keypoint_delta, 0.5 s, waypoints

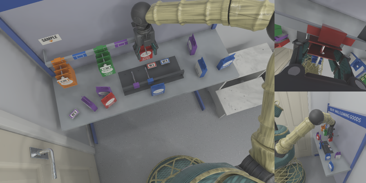R -8 911 532, 5 99 -14, 96 0 29, 69. Camera 1115, -5 94 34, 100 5 0

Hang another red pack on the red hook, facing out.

R499500501488499497513499504
